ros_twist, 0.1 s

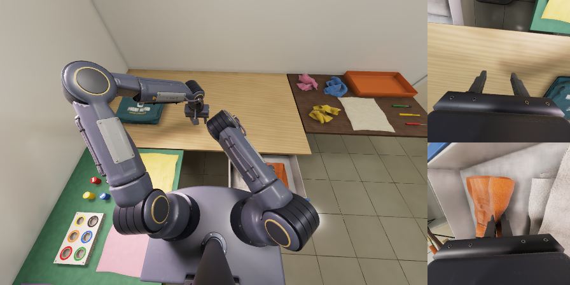R 309 -313 689, 0 -57 -82, 0 82 -57, 10. L 512 105 933, 14 0 -99, -1 100 0, 54. Base. Head 3 60. Camera 40 4 1544, 49 3 -87, 5 -100 0

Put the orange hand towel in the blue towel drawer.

right_twist: {linear: {x: 0.002, y: 0.023, z: -0.004}, angular: {x: 0.00, y: 0.00, z: 0.00}}
right_gripper: {position: 0.005}
left_twist: {linear: {x: 0.000, y: 0.000, z: 0.000}, angular: {x: 0.00, y: 0.00, z: 0.00}}
left_gripper: {position: 0.054}
cmd_vel: {linear: {x: 0.000, y: 0.000}, angular: {z: 0.00}}
head: {pan: 0.00, tilt: 0.00}
